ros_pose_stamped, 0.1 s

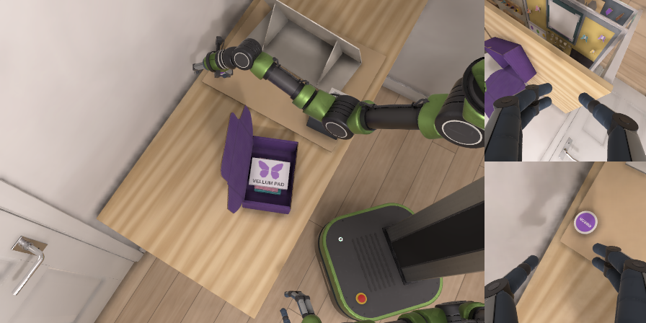R 566 -745 916, 16 -35 -92, -96 17 -23, 82, tips 0 -50 146, 12 49 146, -12 49 147. L 534 56 906, 25 -71 -66, 53 67 -52, 40, tips 0 29 146, 12 -28 146, -12 -28 146. Base. Camera 657 26 2144, -8 -32 -94, -97 26 0
right_pose: {position: {x: 0.5657, y: -0.7445, z: 0.9158}, orientation: {x: 0.617, y: -0.763, z: 0.189, w: 0.048}}
right_gripper: {position: 0.0816}
right_thumb: {thumb_x: 0.0000, thumb_y: -0.0499, thumb_z: 0.1457}
right_index: {index_x: 0.0115, index_y: 0.0491, index_z: 0.1464}
right_middle: {middle_x: -0.0115, middle_y: 0.0486, middle_z: 0.1465}
left_pose: {position: {x: 0.5340, y: 0.0565, z: 0.9058}, orientation: {x: 0.210, y: 0.887, z: -0.345, w: 0.223}}
left_gripper: {position: 0.0397}
left_thumb: {thumb_x: 0.0000, thumb_y: 0.0290, thumb_z: 0.1455}
left_index: {index_x: 0.0115, index_y: -0.0278, index_z: 0.1465}
left_middle: {middle_x: -0.0115, middle_y: -0.0277, middle_z: 0.1464}
base: {forward: 0.0000, left: 0.0000, turn_left: 0.000}

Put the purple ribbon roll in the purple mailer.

right_pose: {position: {x: 0.5659, y: -0.7443, z: 0.8894}, orientation: {x: 0.617, y: -0.763, z: 0.189, w: 0.048}}
right_gripper: {position: 0.0818}
right_thumb: {thumb_x: 0.0000, thumb_y: -0.0502, thumb_z: 0.1456}
right_index: {index_x: 0.0115, index_y: 0.0494, index_z: 0.1467}
right_middle: {middle_x: -0.0115, middle_y: 0.0485, middle_z: 0.1465}
left_pose: {position: {x: 0.5340, y: 0.0558, z: 0.8792}, orientation: {x: 0.210, y: 0.887, z: -0.345, w: 0.223}}
left_gripper: {position: 0.0403}
left_thumb: {thumb_x: 0.0000, thumb_y: 0.0295, thumb_z: 0.1453}
left_index: {index_x: 0.0115, index_y: -0.0272, index_z: 0.1464}
left_middle: {middle_x: -0.0115, middle_y: -0.0279, middle_z: 0.1464}
base: {forward: 0.0000, left: 0.0001, turn_left: 0.000}
